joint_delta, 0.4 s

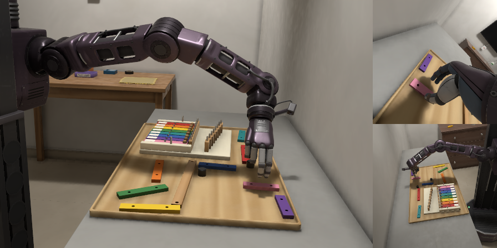R joints 17 108 -79 52 110 -72 115, 33 -729 54, 0 0 -100, -98 -20 0, 31, tips 13 17 105, 20 61 105, 5 62 105, -8 34 56, -18 33 50. Torso joints 543. Base. Camera -843 -822 401, 91 30 -27, 32 -95 4

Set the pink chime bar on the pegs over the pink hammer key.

R499478489488500516508501t499500500i500499500m500499500l500500500 B500500500
